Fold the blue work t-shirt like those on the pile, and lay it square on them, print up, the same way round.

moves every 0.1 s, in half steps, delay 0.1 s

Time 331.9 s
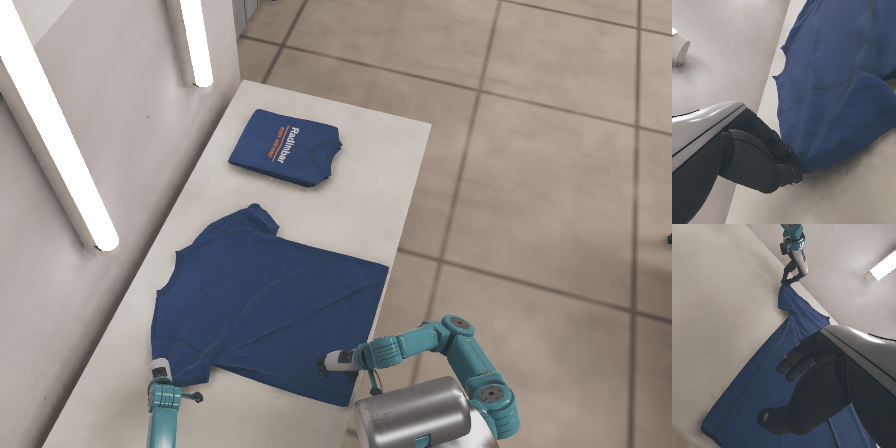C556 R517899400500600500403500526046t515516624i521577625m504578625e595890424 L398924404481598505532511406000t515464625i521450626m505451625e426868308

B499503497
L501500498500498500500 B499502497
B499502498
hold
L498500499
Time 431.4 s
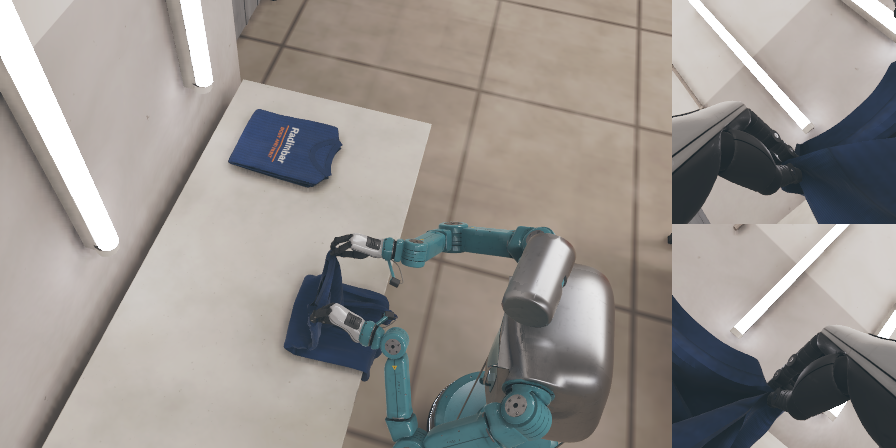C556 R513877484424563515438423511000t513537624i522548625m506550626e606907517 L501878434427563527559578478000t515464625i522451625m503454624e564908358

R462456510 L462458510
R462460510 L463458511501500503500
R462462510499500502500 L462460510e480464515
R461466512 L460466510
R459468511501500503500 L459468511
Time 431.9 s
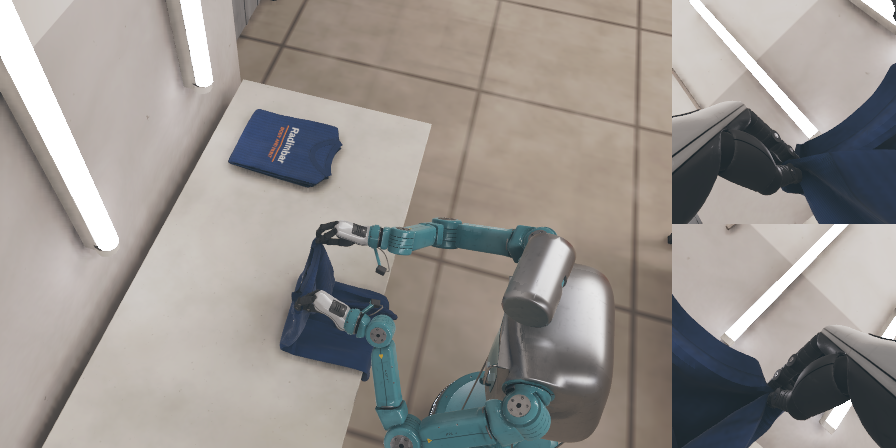C556 R502866487423562515439422512000t513537624i522548625m506550626e599899515 L490866437427562527558578478000t515464625i522451625m503454624e558899363

R459472511 L458472513501500503500
R456476512500500504500 L456476512502500505500
R454478513502500505500 L454480513502500505500
R453480515502500505500e484470492 L454478513502500505500
R453480515501500507500 L451480514502500505500
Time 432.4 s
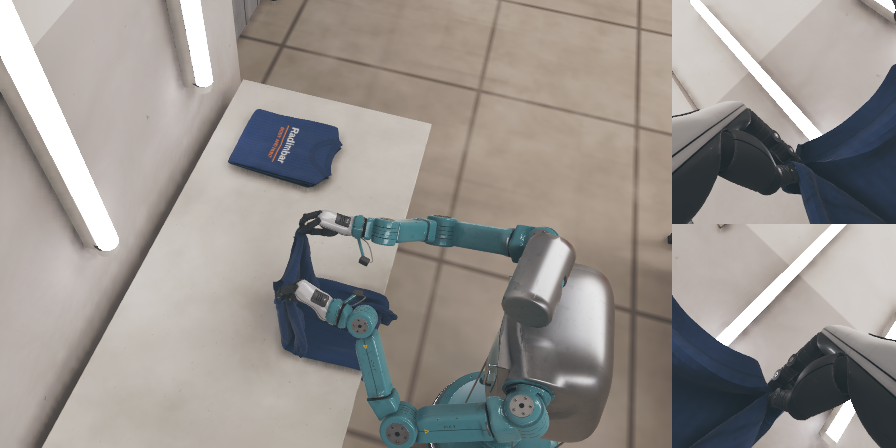C556 R490859490422560516441420511000t513537624i522548625m506550626e594891512 L478860440425560528556580478000t515464625i522451625m503454624e555892369

R451480514501500507500 L451482514502500505500
R448482515502500505500 L449484513504500506500
R448486515502498505500 L448484515504500506500
R448488515501498507500 L446488516502500505500
R448490515499500506500 L448488515502500505500
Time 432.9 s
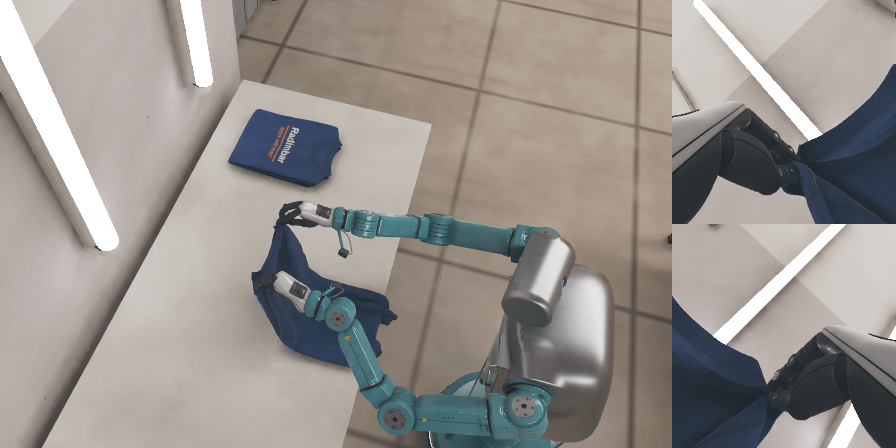C556 R476855494418556516445417509000t513537624i522548625m506550626e589882506 L464855444422556529552583480000t515464625i522451625m503454624e554884377

R454492513500500504500 L456492512502500505500
R466494510501500503500 L467494509
R484496506501500503500 L482498505501500503500
hold
R500500500
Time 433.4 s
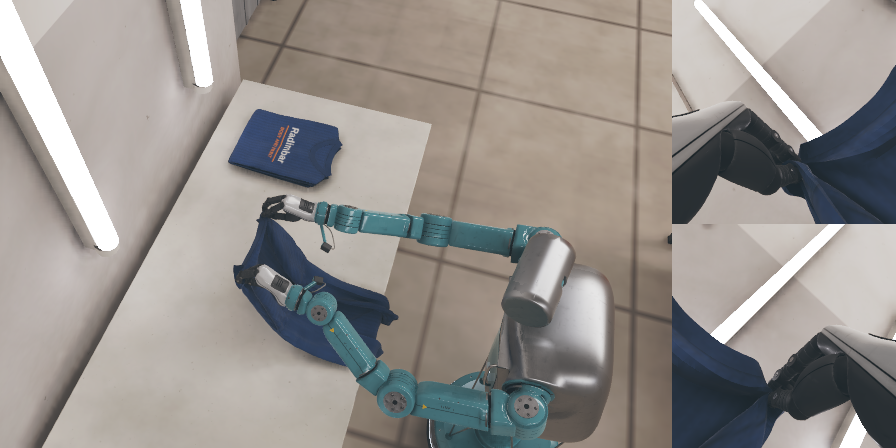C556 R467853497417553515448415509000t513537624i522548625m506550626e586876501 L455853447421553530549585481000t515464625i522451625m503454624e553879382

L500500500
hold
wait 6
R495498502501500503500 L496498500
R492494503 L490494502501500503500
R489490504502502505500 L488490503502500505500
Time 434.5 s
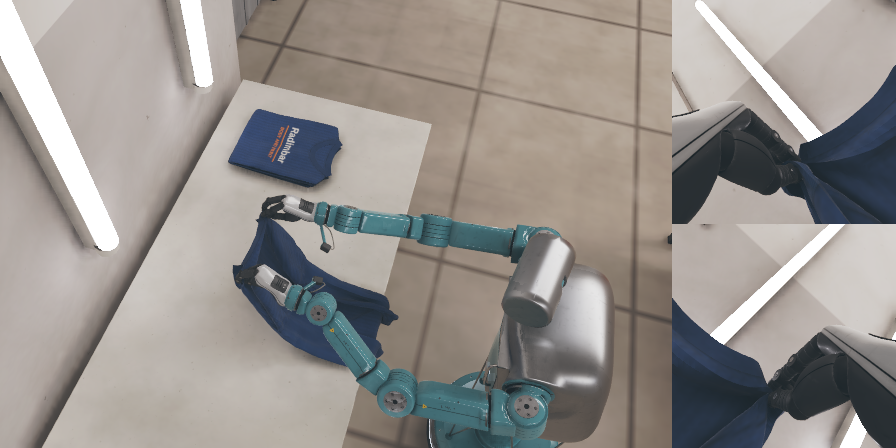C556 R467853497416552516449415509000t513537624i522548625m506550626e586875500 L454853447420553530549585481000t515464625i522451625m503454624e553878383

R486490506501502507500 L487490505504502506500
R484490506501500507500 L485490504504500506500
R486490506501500507500 L486490502504500506500
R487490505501500507500 L485488504503500508500
R485490504501500507500 L485490504
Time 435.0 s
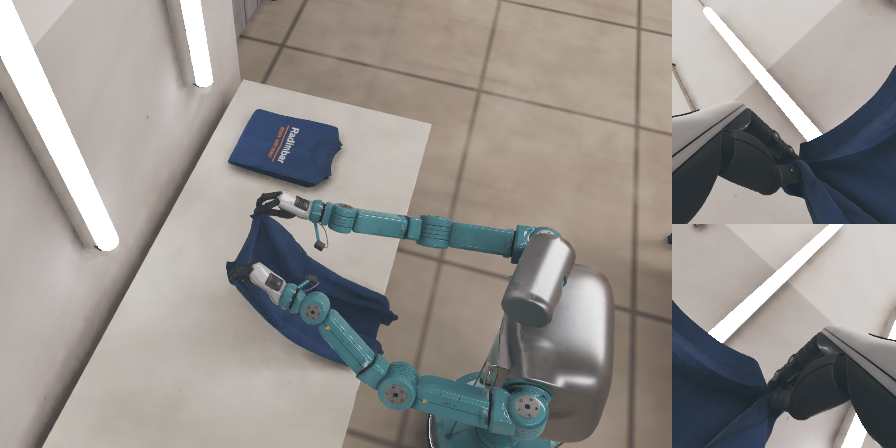C556 R463850499413547517454412509000t513537624i522548625m506551626e584870495 L451850448418547531544588483000t515464625i522451625m503454624e554874387

R488490503501500507500 L488492503502500505500
R492494503 L492492503
L496496500501500503500
hold
hold
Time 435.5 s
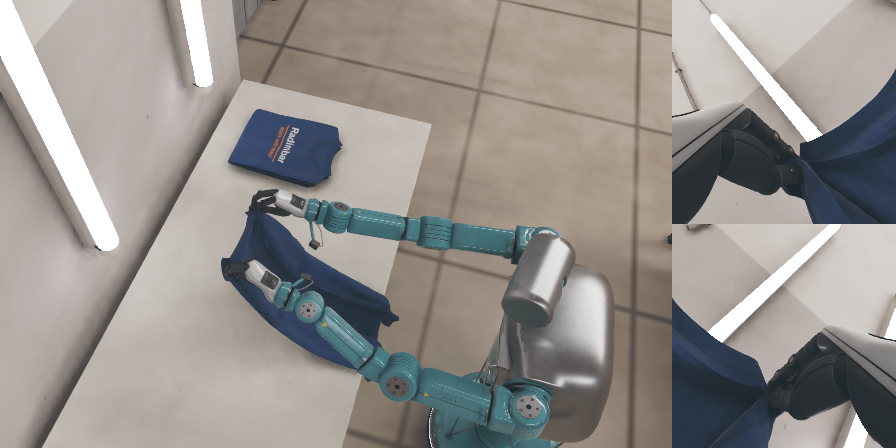C556 R460848499412544517457410508000t513537624i522548625m506551626e584866492 L448848448416544532541590484000t515464625i522451625m503454624e555872390

L500500500
hold
hold
hold
hold
